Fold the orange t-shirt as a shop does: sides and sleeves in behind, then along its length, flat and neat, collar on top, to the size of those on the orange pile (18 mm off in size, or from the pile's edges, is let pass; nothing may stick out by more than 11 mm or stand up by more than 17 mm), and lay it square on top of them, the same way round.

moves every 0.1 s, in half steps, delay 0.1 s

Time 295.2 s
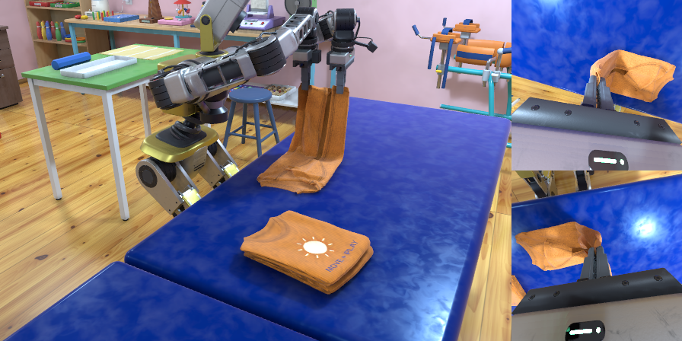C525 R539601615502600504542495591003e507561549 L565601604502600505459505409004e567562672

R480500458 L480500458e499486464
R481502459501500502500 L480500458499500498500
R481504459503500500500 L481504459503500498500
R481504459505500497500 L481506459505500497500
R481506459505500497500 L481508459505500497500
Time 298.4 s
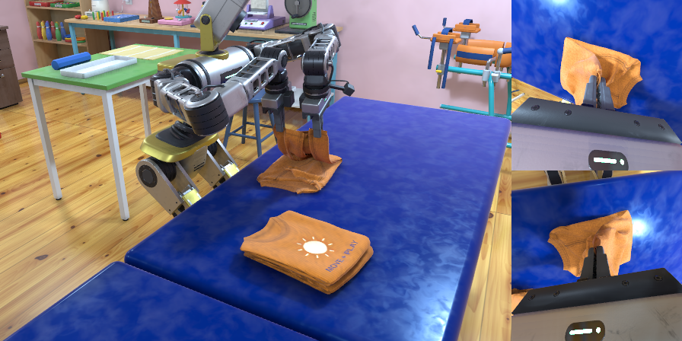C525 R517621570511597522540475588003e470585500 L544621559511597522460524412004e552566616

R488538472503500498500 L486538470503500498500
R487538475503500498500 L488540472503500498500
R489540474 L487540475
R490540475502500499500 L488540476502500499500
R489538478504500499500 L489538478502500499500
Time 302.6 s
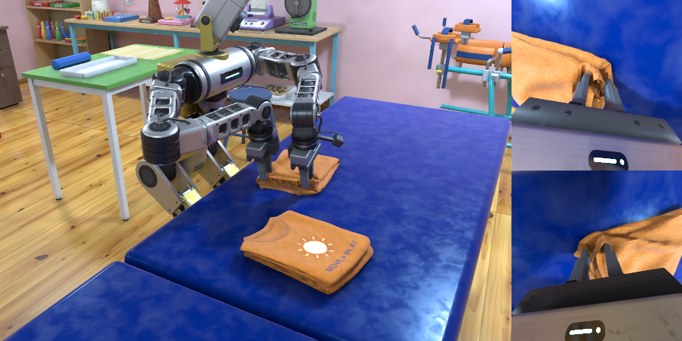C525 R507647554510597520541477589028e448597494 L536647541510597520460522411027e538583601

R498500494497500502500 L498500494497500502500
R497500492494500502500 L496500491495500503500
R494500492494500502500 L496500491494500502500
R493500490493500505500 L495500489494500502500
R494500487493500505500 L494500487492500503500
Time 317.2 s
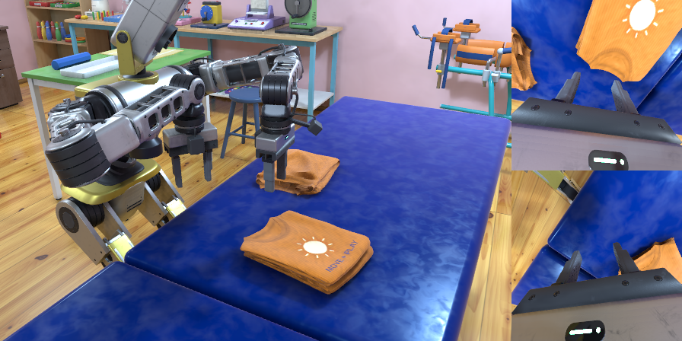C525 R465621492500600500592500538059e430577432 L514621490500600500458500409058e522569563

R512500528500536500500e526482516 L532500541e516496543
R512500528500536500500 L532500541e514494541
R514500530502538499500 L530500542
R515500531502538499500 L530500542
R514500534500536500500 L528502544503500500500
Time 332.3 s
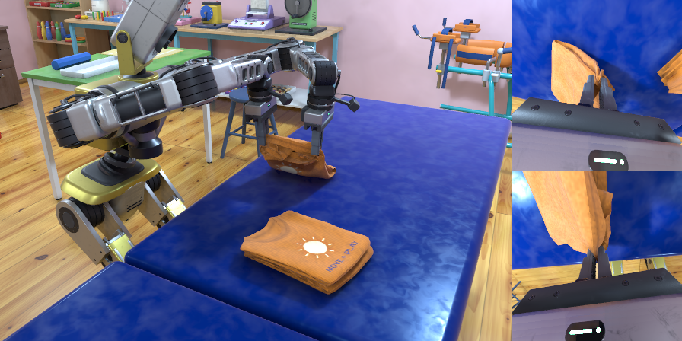C525 R506622558505600500459502409006e469563495 L541622543497600504459503409010e528572611

R498458497498500501500 L499460496498498501500
R497460492498498501500 L499458496
R497460492498496501500 L500458497500496500500e495478496
R497460490498494501500 L500458497498492501500e495476496
R496458488500492500500 L502460499498490501500
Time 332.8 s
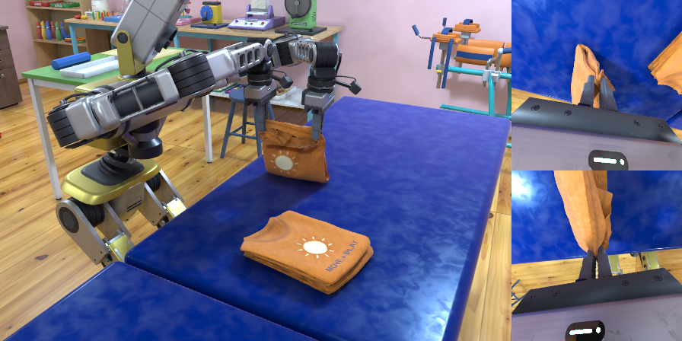C525 R505611557504600499461501408006e467558494 L541611542496600503461501408010e527567609

R496458483500490500500 L502460499500490500500
R496460481498488501500 L500460497500488500500
R496460481498486501500 L502458496499488498500
R496462481500486500500 L502462499500486500500
R497466482500488500500 L502468499500488500500
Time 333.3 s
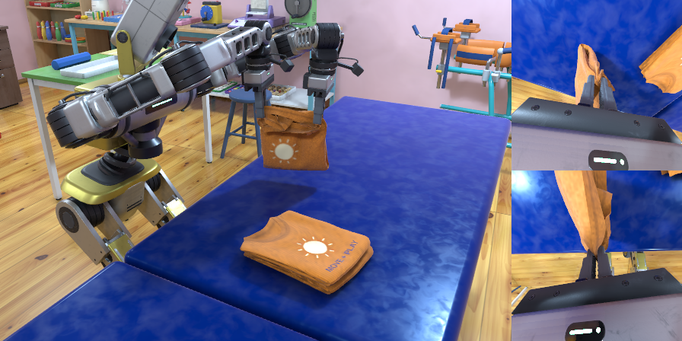C525 R504600552504600499471500404006e465554491 L541600541496600502471501404010e526563608

R497472485498490501500 L500472497500490500500
R497480490498492501500 L502478499500492500500
R499486491500494500500 L502486499500494500500
L500492500
L500498500500498500500
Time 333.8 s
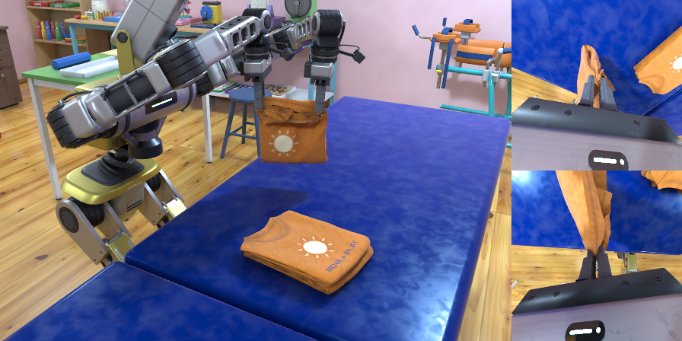C525 R504594549504600499478500402006e464552489 L542595541496600501478500402010e525561606

R500500500 L500500500
hold
hold
hold
hold
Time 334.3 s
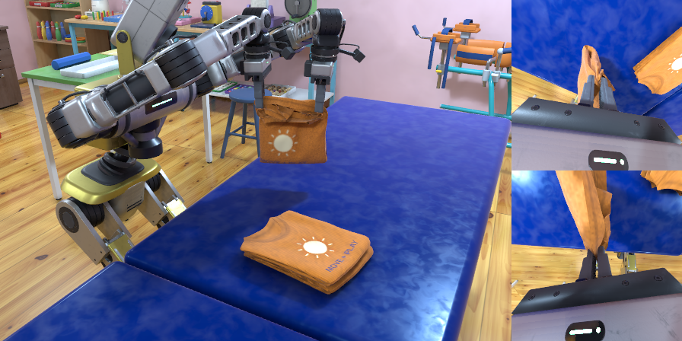C525 R504594549504600499479500402006e464552489 L542594541496600501479500402010e525561606

hold
hold
hold
hold
hold
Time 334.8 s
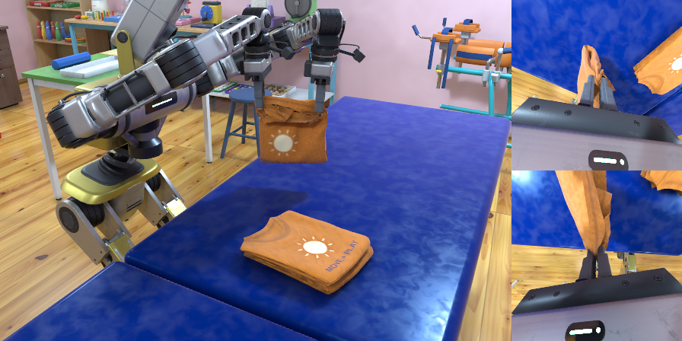C525 R504594549504600499478500402006e464552489 L542594541496600501479500402010e525561606

hold
hold
hold
R500500493500496500500 L502500496500496500500
R501500484500494500500 L503498490498494501500
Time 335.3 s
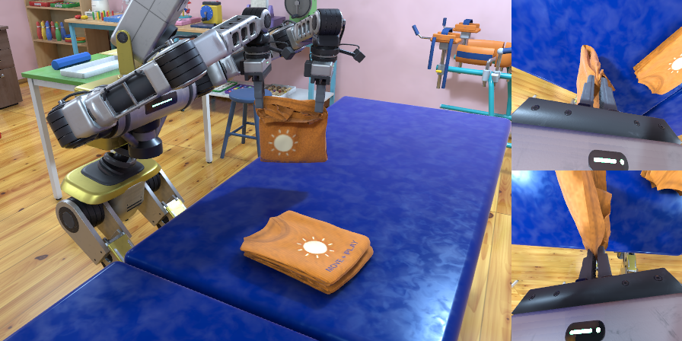C525 R504594549504600499479500402006e464552488 L542594541496600501479500402010e526561606

R501498474500492500500 L504498485498492501500
R504498468497490500500 L504498482499488498500
R505498459497486500500 L507498478499486498500
R506496449497484500500 L509498474497484500500e498488480
R506496442497482502500 L510496469496480501500
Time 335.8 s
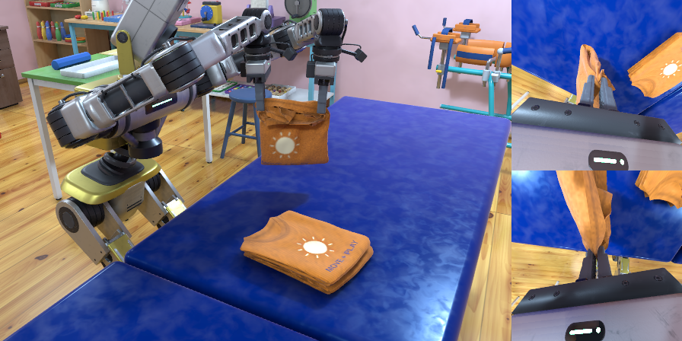C525 R504594540504600499489499401006e463553481 L543594536496600499488499401010e526560602

R507496437496478501500 L509494464496478501500
R508498435496478501500 L509496464496478501500
R509498433496478501500 L508498463497478500500
R509498433494478499500e479492461 L508498463496478498500
R510498431494478499500e476488463 L507498461494478499500
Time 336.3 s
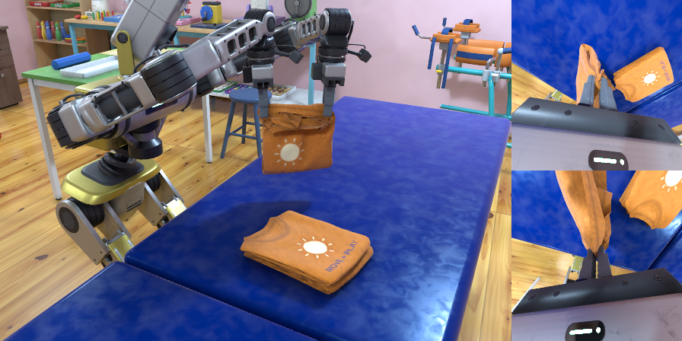C525 R506593523504600496508496400006e459554470 L545593527496600495508496400010e525558594

R511496433494478499500e477494465 L507498461494476499500
R511498433494478499500 L505498462494476499500
R512498430494478499500 L505498462494478499500
R512500430494478499500 L504498460493478497500
R511500429494476499500 L502500457495476496500
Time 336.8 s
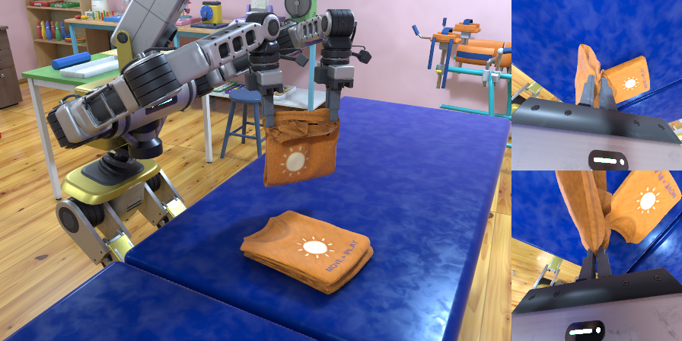C525 R509593505507599492528491405006e454554460 L547593516498599490528491405010e525558587

R510500427493474497500 L499500457493476497500
R509500423493474497500 L493500456493474497500
R508500421493474497500 L489500454493472497500
R507500417494472495500 L488500452495470496500e488488469
R507500417494470495500 L487500450495470496500e486486466
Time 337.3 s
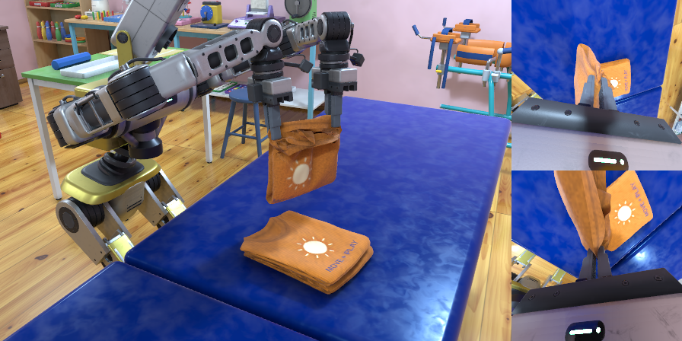C525 R511593484511599489550485414006e447557450 L545593504504599484550484415010e523556579

R508500418494470495500 L484500450494472495500
R509500420494472495500 L484500450494472495500
R511500421494472495500 L486500449494472495500
R513500425494474495500 L490500448493474493500
R516500430493476493500 L494500450493476493500
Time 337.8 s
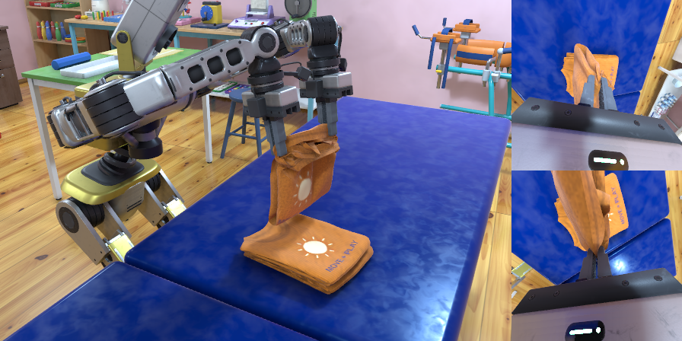C525 R514593463519597488569478432006e439561442 L541593491513597481569478432010e519555569

R520500435493480493500 L499502454493480493500
R524500441491484491500 L506502457494484492500
R527502449493486490500 L513502459494486492500
R532502455493490490500 L522500462493490490500e482500468
R537502462493496490500 L530502466493496490500
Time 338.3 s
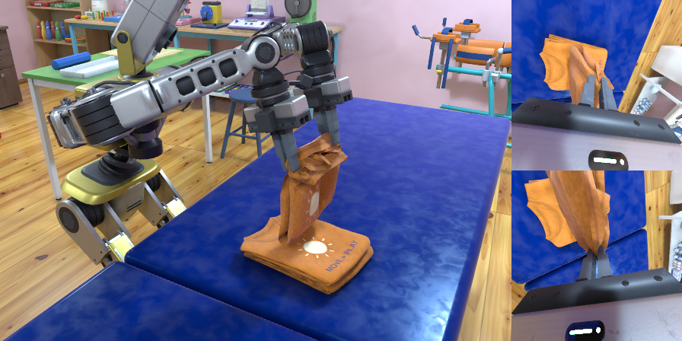C525 R520593447528595486577469445006e438564440 L542593479523595479578469445010e514555559

R541504468492498489500 L540502469492498489500
R544506469491500487500 L546508468491498487500
R544508469491500487500 L544510469491500487500
R542510470492500489500 L542508473492500489500
R537510476493500490500 L537508476493500490500
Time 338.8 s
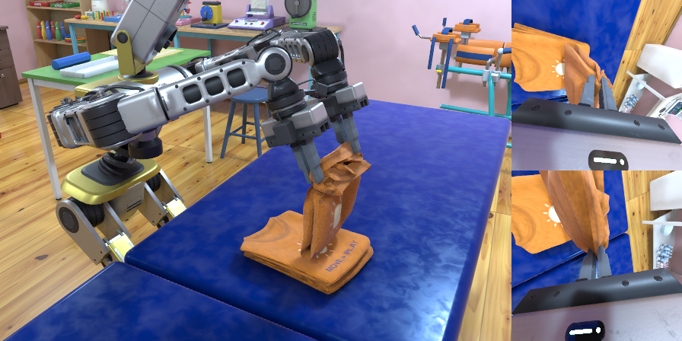C525 R531595438538590479574457449006e442566442 L553595470533590472574457449010e512559552

R531506481493500490500 L532508480493500490500
R524504485494500492500 L526506484494500492500
R517504490497500495500 L518502487497500495500
R510502493 L510500493498500497500
hold
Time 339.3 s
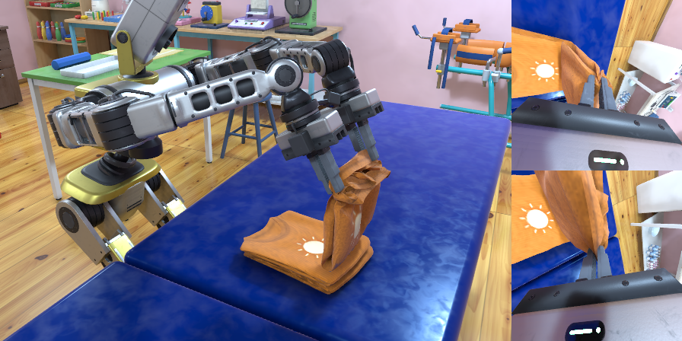C525 R538597433543587475572450451006e444567443 L560596466538587468571450450010e510563548

hold
hold
R500500500
hold
hold
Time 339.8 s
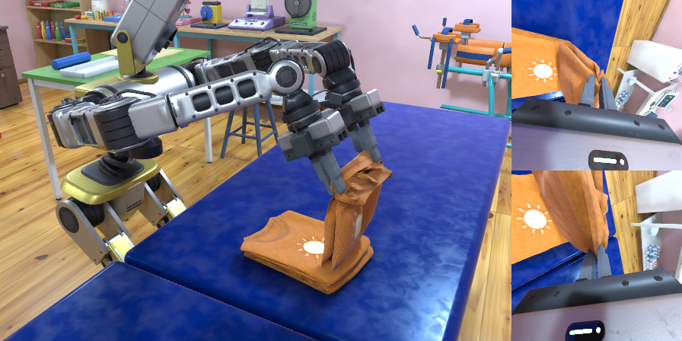C525 R538596433543587475571450451006e444567443 L560596466539586468571450451010e511563548

hold
hold
hold
R504502495498500497500 L504502495499500498500
R507504490497500495500 L509504489497500495500
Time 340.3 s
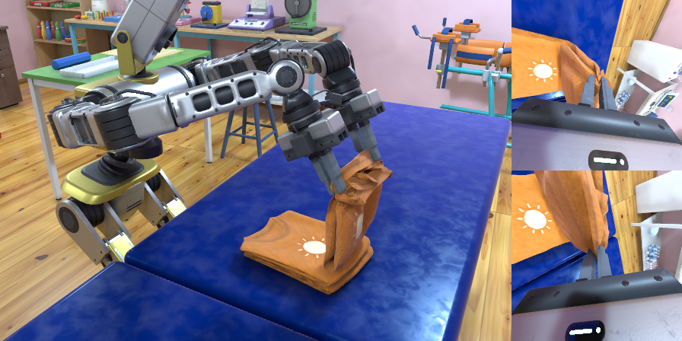C525 R538596433543587475571450451006e444567443 L560596466539586468571450451010e510563548

R513506484497500492500 L514508482495500493500
R517508478496500491500 L518508480494498492500
R520512476493500490500 L518512477493500490500
R519516479493500490500 L518516477493500490500
R516520484494500492500 L514520482494500492500
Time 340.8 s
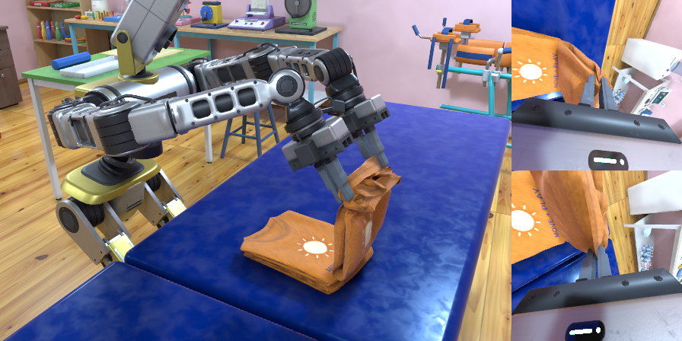C525 R542599428549582471567443453006e444570442 L564599461545582464567443453010e509567544

R511522487495500493500 L511520487495500493500
R508524494497500495500 L508524494
R506528498 L506528498498500497500
R500522500 L501522502e511500509
R492514503 L495514503e510492510
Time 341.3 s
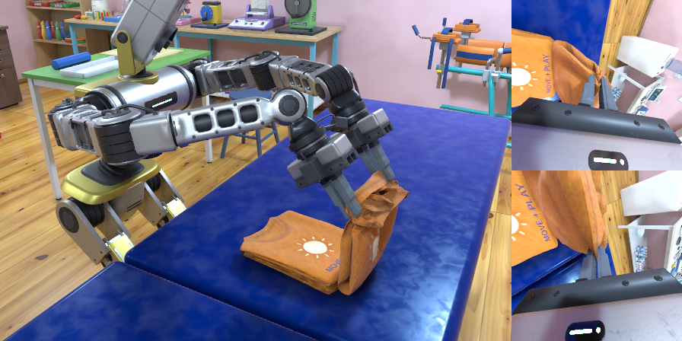C525 R544605426553579469565439455006e444574441 L566606458548579462565438455010e510569545

R484508509 L484506509501500502500
R479506515501500502500 L479504515
R473506521502500503500 L473504521502500503500
R469504522502500503500 L470506524502500503500
R469504522502500503500 L469506522
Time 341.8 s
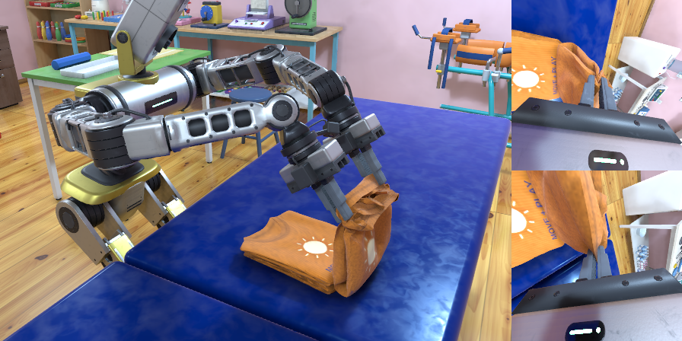C525 R539608430552580470566440454006e439574437 L561607462547580463566440454010e515565553

R472506520 L472508520
R476510517 L474508519501500502500
R476512517 L476510517
R476514517 L477514519e507486520
R476516517 L478516518e504484519
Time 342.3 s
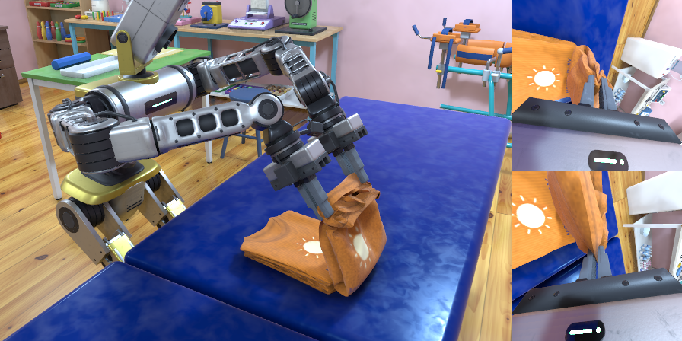C525 R532610435551581470566441454006e434574434 L554610467546581463566441454010e518562559

R477518516 L477516516
R477518516e488498494 L477518516
R480518514 L480518514
R484514512 L484516512
R487512509 L487512509
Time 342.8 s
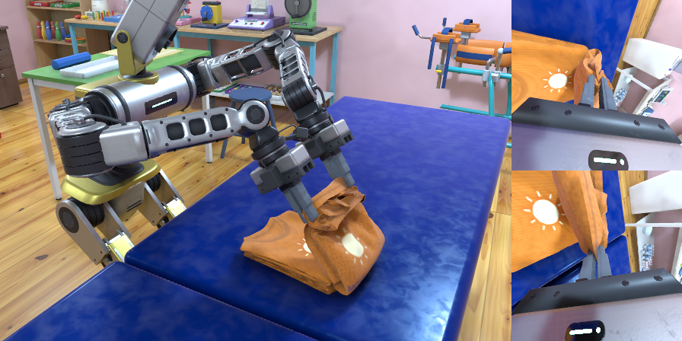C525 R526614439551581470566441454006e430575432 L548615471546581463566441454010e519560563

R492508506 L492508506
R495504503 L495504503
hold
hold
hold
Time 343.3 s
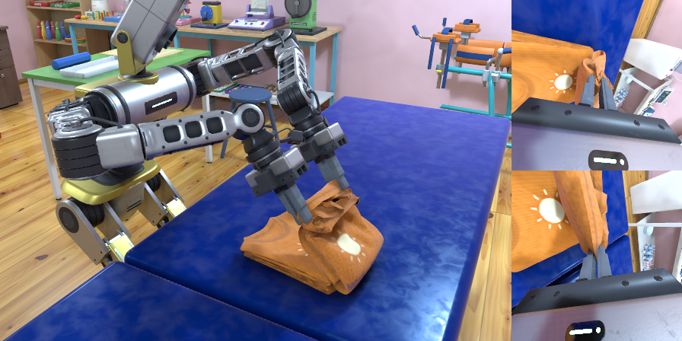C525 R525616440551581470566441454006e429575432 L547616473546581463566441454010e519560564

hold
R497502502 L497500502
R492504506 L492502506
R485506510 L485506510499500498500
R480510514499500498500 L479510515
R477514516 L477512516499498498500
R476514517498500497500 L477514516499498498500
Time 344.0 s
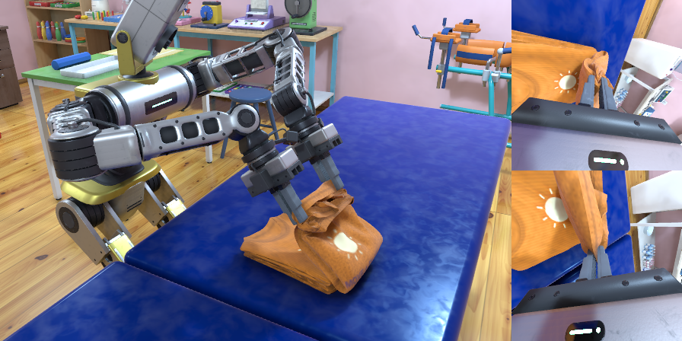C525 R521618443552580470566440454006e426576430 L543618475547580463566440454010e520558567

R476516517 L476516517499500498500
R477516516 L478516518498500497500
R479518515499500498500 L480518517
R479518515 L479520515499500498500
R479522515499500498500 L479522515499500498500e501496504
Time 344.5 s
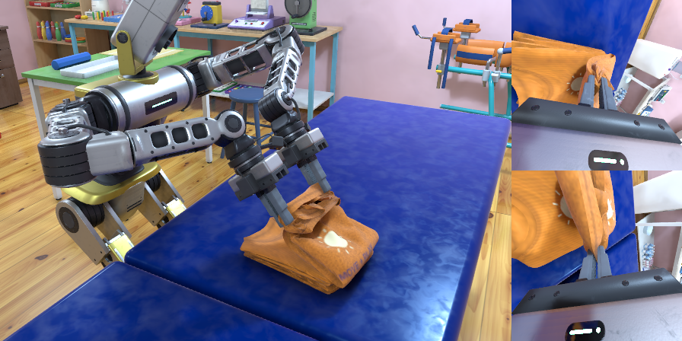C525 R515622447553579469565439455006e423578429 L537622480548579462565438455010e521558569

R480522514497500500500 L480522514499500498500e500496503
R480524514496500498500 L482524513499500498500e501500502
R482526513 L482526513499500498500
R484524512 L484526512499500498500
R487524509500500497500 L485522510499500498500
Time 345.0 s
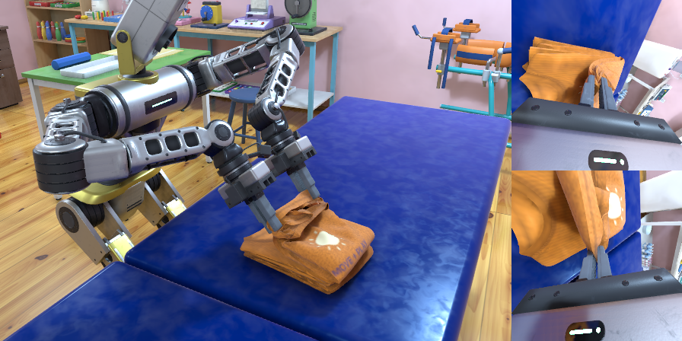C525 R510628451554577467564437456006e421581428 L532628483550577460564437456010e521558570

R490518507 L491518509
R493512505 L495512506
R497506502 L497506502
L498502501
hold
